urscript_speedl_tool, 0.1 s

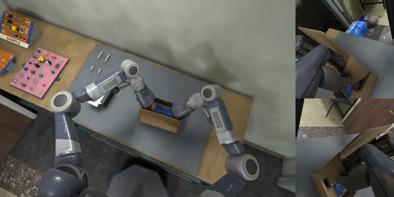R 155 902 266, 0 100 0, -97 0 -25, 1, tips 19 32 124, 25 52 126, 6 45 123, -10 43 56, -22 42 51. L -16 900 323, 0 100 0, -61 0 79, 2, tips 17 -35 124, 23 -54 125, 7 -50 124, -10 -43 56, -22 -41 51. Base. Camera 1949, 0 93 38, 100 0 0

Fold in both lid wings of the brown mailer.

speedl(in_tool([0.004, -0.032, -0.084, 0.01, 0.01, 0.61]), a=5) # right
rq_move(235) # right
set_thumb([-0.001, -0.030, 0.004]) # right
set_index([0.000, 0.014, 0.001]) # right
set_middle([0.000, 0.010, -0.002]) # right
set_ring([0.000, 0.000, 0.000]) # right
set_little([0.000, 0.000, 0.000]) # right
speedl(in_tool([0.004, 0.028, -0.076, 0.03, -0.01, -0.61]), a=5) # left
rq_move(234) # left
set_thumb([0.005, 0.030, -0.005]) # left
set_index([0.003, -0.018, -0.008]) # left
set_middle([0.000, -0.022, -0.001]) # left
set_ring([0.000, 0.000, 0.000]) # left
set_little([0.000, 0.000, 0.000]) # left
set_base([0.000, 0.000, 0.00])
